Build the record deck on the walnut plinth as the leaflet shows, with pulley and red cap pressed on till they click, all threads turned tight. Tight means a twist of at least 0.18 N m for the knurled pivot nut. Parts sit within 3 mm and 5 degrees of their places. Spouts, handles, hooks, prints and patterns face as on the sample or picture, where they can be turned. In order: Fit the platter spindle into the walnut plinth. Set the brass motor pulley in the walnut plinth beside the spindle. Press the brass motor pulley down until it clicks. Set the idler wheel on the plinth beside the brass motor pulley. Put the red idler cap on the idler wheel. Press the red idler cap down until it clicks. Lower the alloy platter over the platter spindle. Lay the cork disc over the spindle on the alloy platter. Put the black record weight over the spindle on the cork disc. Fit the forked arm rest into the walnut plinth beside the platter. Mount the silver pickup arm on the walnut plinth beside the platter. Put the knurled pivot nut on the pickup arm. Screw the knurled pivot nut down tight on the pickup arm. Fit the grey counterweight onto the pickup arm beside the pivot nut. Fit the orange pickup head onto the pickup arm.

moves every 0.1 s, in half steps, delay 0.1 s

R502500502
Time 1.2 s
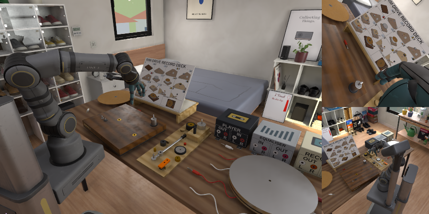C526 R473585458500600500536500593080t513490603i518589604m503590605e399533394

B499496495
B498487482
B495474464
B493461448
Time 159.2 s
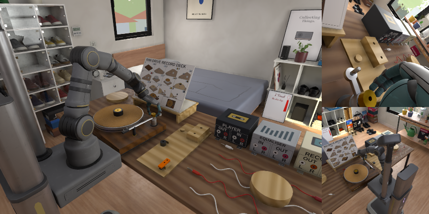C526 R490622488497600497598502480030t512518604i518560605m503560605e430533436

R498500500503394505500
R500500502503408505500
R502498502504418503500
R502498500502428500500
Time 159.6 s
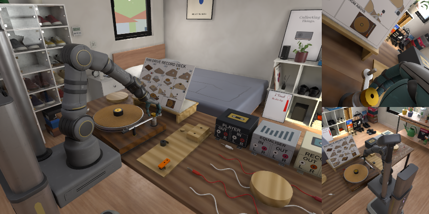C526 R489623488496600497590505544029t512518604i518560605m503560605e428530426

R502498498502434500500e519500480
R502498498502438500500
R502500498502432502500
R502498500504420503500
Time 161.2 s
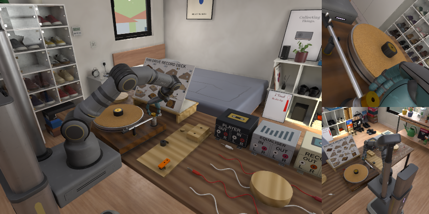C526 R490622488498600498403498524029t513518604i518560605m503560605e468552431

R500498500500434502500
R500498500500472500500
hold
hold
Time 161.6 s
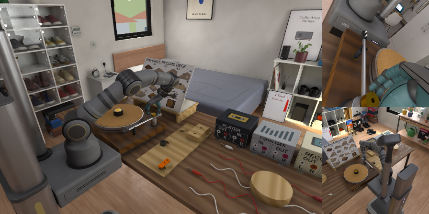C526 R490622488497600497403497476029t513518604i518560605m503560605e469559439

hold
R500498500502502498500t500503500i500497500m500497500
R500498502505504497500t500505500i500496500m500495500
Ri500496500
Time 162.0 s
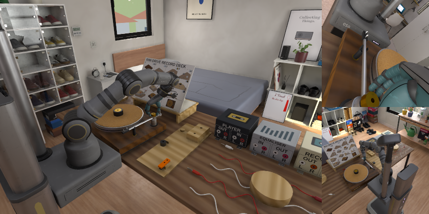C526 R490622488498600498403498476027t513519604i518559605m503559605e469559439

Rt500504500i500496500m500495500
R500500500t500499500i500496500m500495500
R500500500500508500500i500495500m500495500
R500500500500546500500t500504499i500498499m500499499
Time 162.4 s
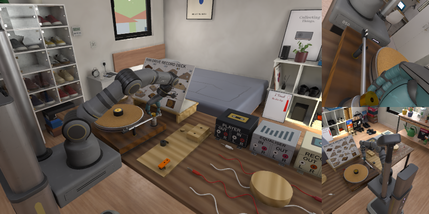C526 R490622489499600499403499477021t513520605i518555605m503554606e469558438

R500500500500588498500t501514497i499495498m500498498
R502500500498622498500t502521494i499491496m500496497
R500500500498636500500t502521493i499489496m500493497
R500498502500640500500t501513497i500493498m500495499
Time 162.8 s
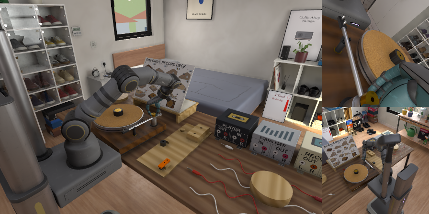C526 R490622489500600499403500525017t513524604i518554605m503554605e468553432

R500498502500640500500
R500498502500640498500t501513496i499492498m501495498
R500500502500640498500t501516495i499491497m501494497
R502500500500640498500t502518494i499490497
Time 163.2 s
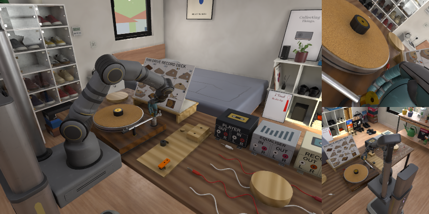C526 R490622489499600499451501587018t513523604i518553605m503554605e457541422

R502500500498636498500t502519493
R502500498498622500500m500494498
R502500498498608498500m500493498
R502500498500596498500t502518494i499489496m500492497
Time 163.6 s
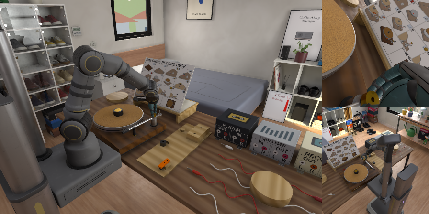C526 R489622489499600498524502597017t513524604i518554605m503555605e440532420

R502500498500582498500
R502500500500568500500
R502500500500558500500
R502500500500554500500e475498521
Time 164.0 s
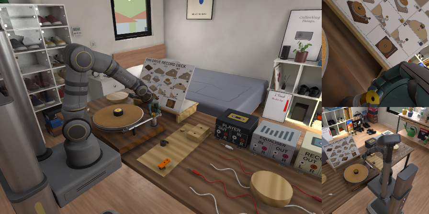C526 R489623489499600499565501576017t513525604i518554605m503555605e431530422

R502500498498554498500
R502500498498566500500
R504500499496582497500
R504500499496594497500t502516495i500487496
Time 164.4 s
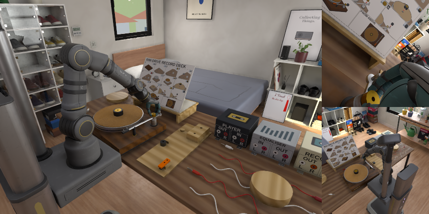C526 R489623489498600500586502551017t512525604i518554605m503555605e427529425

R504500499495608495500
R505500497497622495500e497524580
R505500497496634497500
R503500496496640497500
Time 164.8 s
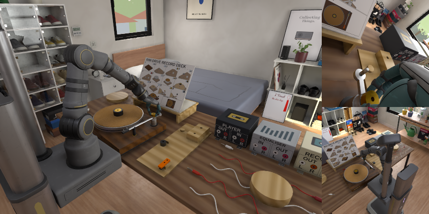C526 R490623489498600500600502491017t513524604i519553605m503554605e427531433

R503500496496640499500
R501500496496640499500
R500500498496638499500
R500500498496638499500
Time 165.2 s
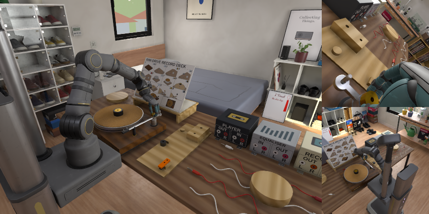C526 R490623489499600500562500422017t513523604i519553605m503554605e429539450

R500500498498638500500
R498500498498634500500
R498500498498598500500
R498500498498554500500t501513496i498493498m501495498
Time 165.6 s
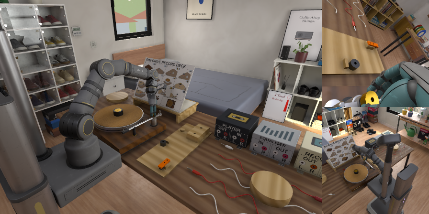C526 R490623489500600499489499401017t513524604i519553605m503554605e438552461

R498500500500520500500
Rt501516495i498491497m500494498
Rt501518494i499490496
Rt501519494i499489496
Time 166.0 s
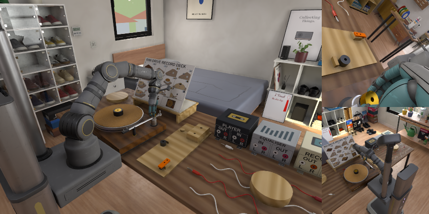C526 R490623489500600499473499404017t513523604i518553605m503554605e441555463

R500500500500500500500m501493497
hold
hold
hold
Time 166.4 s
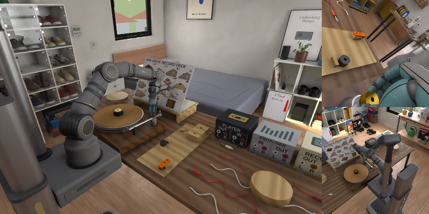C526 R490623489500600499472499404017t513524604i517553605m504554605e441555463

R500500500500500500500
hold
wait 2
R500500500500490500500t500514496i500492497m500495498
R498500500500478500500t500505499i500497499m500498499
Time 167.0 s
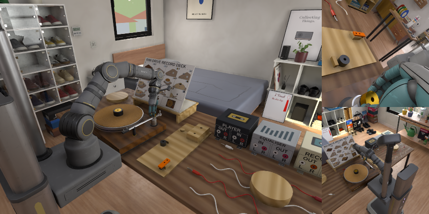C526 R490623489500600499472499404017t513524604i517553605m504554605e442555463

R498500500502440502500t500499500i500501500m500501500
R498500500502404502500t500499500m500501500
R500500500502374502500t499498500i500502500m500502500
R500498500500362500500t499498500i500502500m500503500
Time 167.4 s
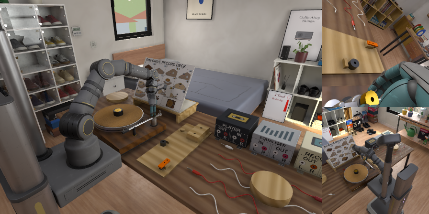C526 R490623489499600500506500400021t514521604i518555605m504555605e438552461

R500498500500358500500t499497500i500503500m500504500
R500498500500360500500
R498498502500360502500t500499500m500502500
R498500502502360502500i500501500
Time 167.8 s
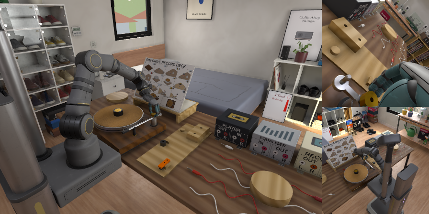C526 R490623489499600499575500434027t513519604i518558605m504559605e429540451

R498500502502360502500t499500500i500501500m500501500
R498500500502364500500i500501500
R498500500502380500500
R498500500502396500500i500501500
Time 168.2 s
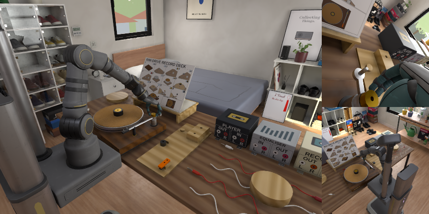C526 R490623489499600499600501508028t513519604i518559605m504560605e426532435

R500500500502410502500
R500498500502422502500
R502498500502432500500
R504498501500440498500
